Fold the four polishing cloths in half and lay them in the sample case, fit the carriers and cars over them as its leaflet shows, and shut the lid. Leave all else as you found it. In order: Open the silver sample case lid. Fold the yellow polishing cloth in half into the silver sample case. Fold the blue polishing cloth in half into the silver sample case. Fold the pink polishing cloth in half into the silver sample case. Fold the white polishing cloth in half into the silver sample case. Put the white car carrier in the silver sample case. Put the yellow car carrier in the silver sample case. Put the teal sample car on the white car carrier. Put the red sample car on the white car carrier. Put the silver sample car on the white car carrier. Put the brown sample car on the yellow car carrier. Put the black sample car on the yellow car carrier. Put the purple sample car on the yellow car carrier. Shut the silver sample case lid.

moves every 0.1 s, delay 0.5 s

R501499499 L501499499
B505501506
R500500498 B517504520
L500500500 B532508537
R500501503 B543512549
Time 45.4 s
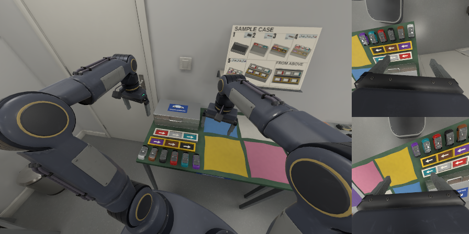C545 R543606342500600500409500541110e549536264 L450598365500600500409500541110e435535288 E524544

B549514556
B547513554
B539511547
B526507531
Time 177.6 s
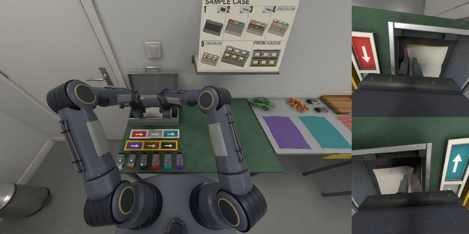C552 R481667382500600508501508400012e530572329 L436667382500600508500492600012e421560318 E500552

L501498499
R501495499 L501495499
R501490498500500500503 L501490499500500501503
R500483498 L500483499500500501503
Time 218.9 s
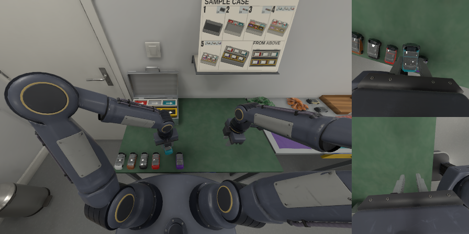C552 R562638322500600500500500400030e576533261 L485649324500600499594500533042e431540299 E500552

L499495518501485500500
L500495518501485500500
L500496518500484500500
L500497519500485500500
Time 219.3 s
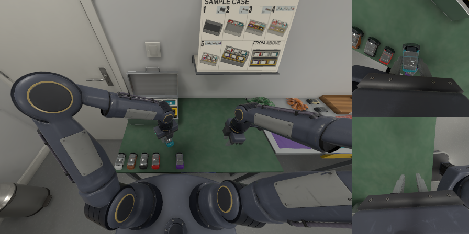C552 R562638322500600500500500400030e576533261 L485647332500600499584500554042e431541300 E500552

L499497521500485500500
L499497521500485500500
L500498521501485500500
L500499523501485500500
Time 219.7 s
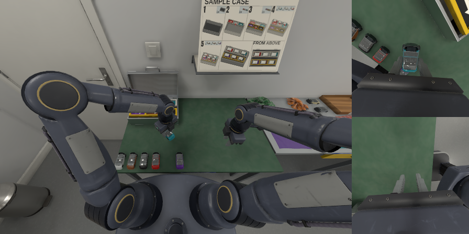C552 R562638322500600500500500400030e576533261 L485645340500600500569500572042e433542302 E500552

L499499526500485500500
L499499528500485500500
L500499530500486500500
L500500535501487500500
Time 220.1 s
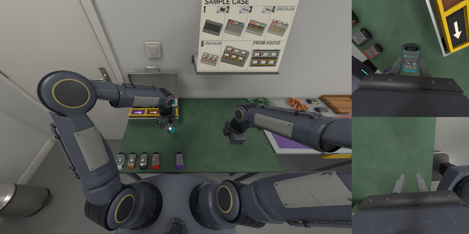C552 R562638322500600500500500400030e576533261 L485644350500600500551500586042e435544306 E500552

L499501539501487500500
L499501542500488500500
L500501543500488500500
L499501543501488500500
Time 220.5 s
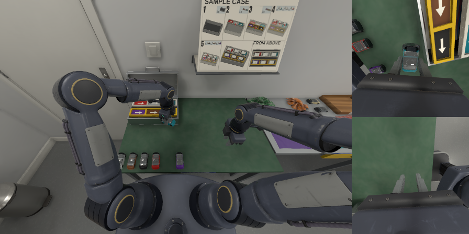C552 R562638322500600500500500400030e576533260 L485644363500600499530501595042e439548312 E500552

L499501543501489500500
L499502544501493500500
L500503543501497500500
L499504534
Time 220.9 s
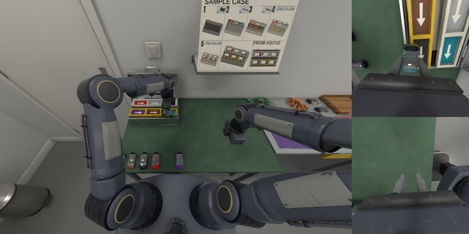C552 R562638322500600500500500400030e576533260 L485645381500600499511501599042e444557321 E500552

L499504523
L499505513
L500506506
L499504501
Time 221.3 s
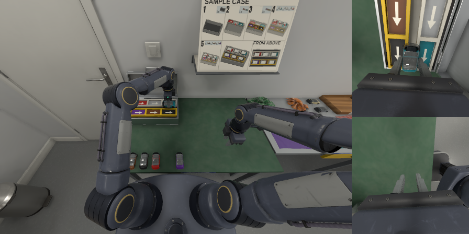C552 R562638322500600500500500400030e576533260 L485646401500600499500501600042e452572331 E500552

hold
L499499499
hold
L500499499
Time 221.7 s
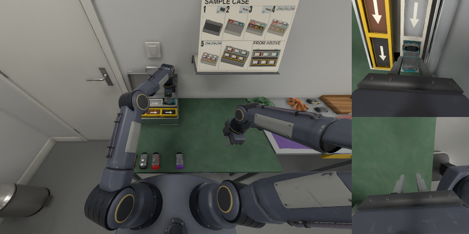C552 R562638322500600500500500400030e576533260 L485649408500600500500500600042e456582335 E500552

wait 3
L499500499
L499501499
L499501498
L499502498
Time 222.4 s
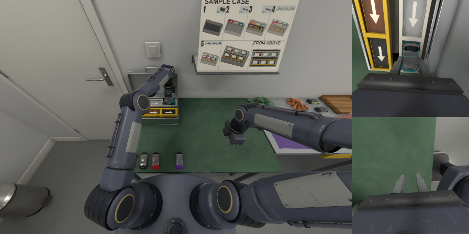C552 R562638322500600500500500400030e576533260 L485649408500600500500500600042e456582335 E500552

L499502499
L499502499
L500501499
L500502499
L500502499
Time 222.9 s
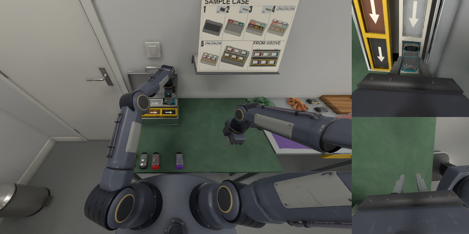C552 R562638322500600500500500400030e576533260 L484650408500600500500500600042e456582335 E500552

L499502498
L499501498
L499501499
hold
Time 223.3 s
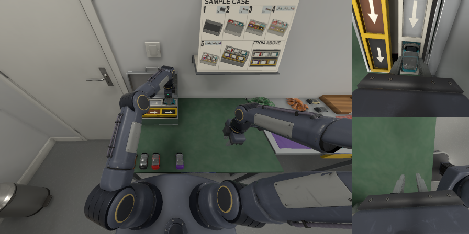C552 R562638322500600500500500400030e576533260 L485651408500600500500500600042e456582335 E500552

L499499499
hold
hold
hold
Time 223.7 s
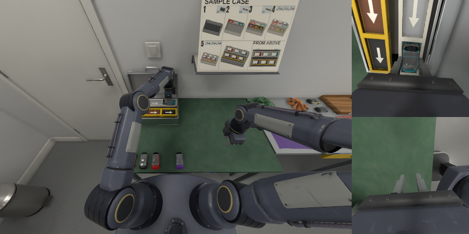C552 R562638322500600500500500400030e576533260 L485652408500600500500500600042e456582335 E500552

hold
hold
L500499499500500500512
hold
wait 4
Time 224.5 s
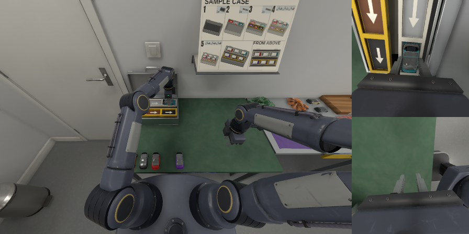C552 R562638322500600500500500400030e576533260 L484652408500600500500500600042e456583335 E500552

hold
hold
hold
hold
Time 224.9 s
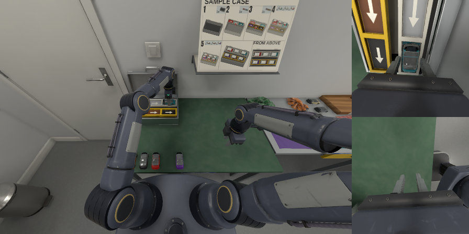C552 R562638322500600500500500400030e576533260 L485652408500600500500500600054e456583335 E500552

L499492499
L499485497500500500503
L500479487500501500500
L500478475500502500500
L499484463500506500500
L498493455500510500500
L496497451500514500500
L494499452499517500500
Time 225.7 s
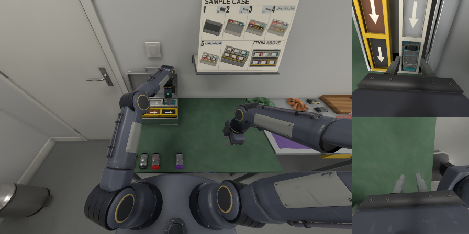C552 R562638322500600500500500400030e576533260 L485648407500600500500500600054e455578334 E500552

L492500453499518500500
L491500454499518500500
L491500455500518500500
L490501456500518500500
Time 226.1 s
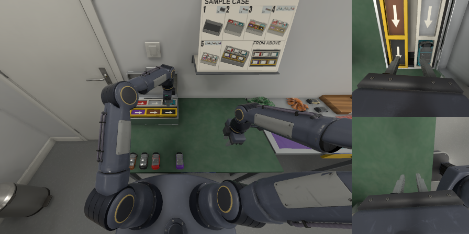C552 R562638322500600500500500400030e576533260 L484642391500600500511500599057e446560323 E500552

L490501459499517500500
L491501463499517500500
L492502466499518500500
L491504468499518500500
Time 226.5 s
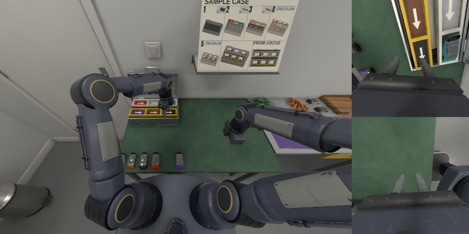C552 R562638322500600500500500400030e576533260 L481643371500600500538500593057e437549313 E500552

L491505470500517500500
L490507470500517500500
L491508471500518500500
L491509471500518500500
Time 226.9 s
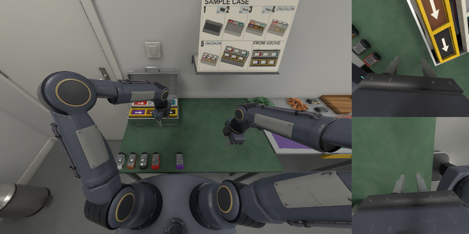C552 R562638322500600500500500400030e576533261 L477643353500600500561500579057e430543304 E500552

L492510471499517500500
L493511469499518500500
L493511468500518500500
L493512467500517500500
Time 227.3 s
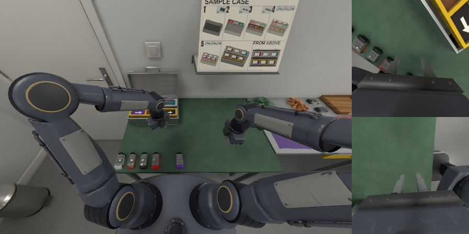C552 R562638322500600500500500400030e576533261 L473646340500600500580500560057e426541298 E500552

L494514467500517500500
L495517466500517500500
L497519471500514500500
L499520477499511499500
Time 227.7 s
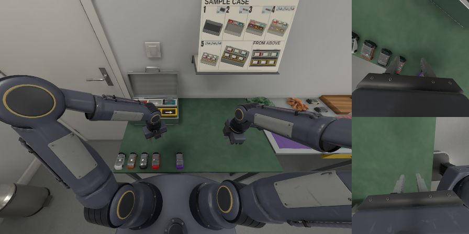C552 R562638322500600500500500400030e576533261 L470651328500600500593500536057e423539293 E500552

L500518484499507499500
L500513491500504500500
L500506496
L500501498
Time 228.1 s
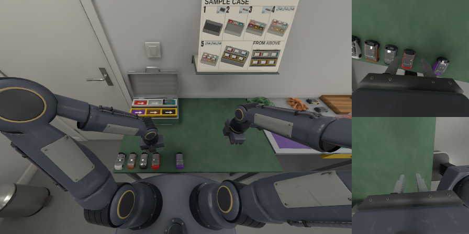C552 R562638322500600500500500400030e577533261 L468658314500600500599500511057e423539293 E500552

hold
hold
hold
L500502499
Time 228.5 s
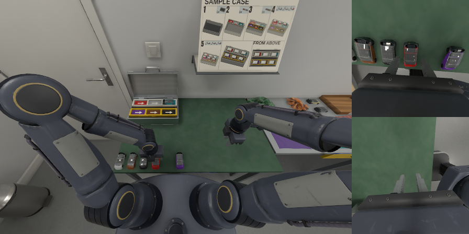C552 R562638322500600500500500400030e576533261 L468665308500600499600500500057e426541298 E500552

L500504499
L500507500500499500500
L500509500501498500500
L500510499
L499509498500499500500
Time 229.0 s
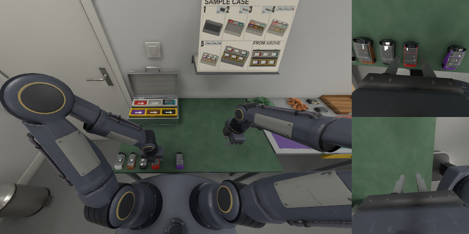C552 R562638322500600500500500400030e576533261 L468665308500600500600500501057e426541298 E500552

L499506499
L500504500
hold
hold
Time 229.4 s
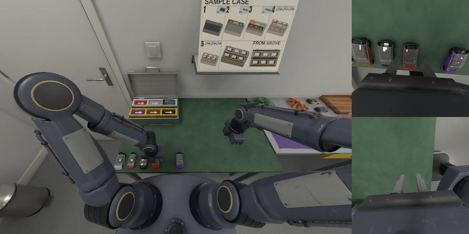C552 R562638322500600500500500400030e577533261 L468669308500600500600500503057e430543302 E500552

L499500499
hold
hold
L500499499500500500479
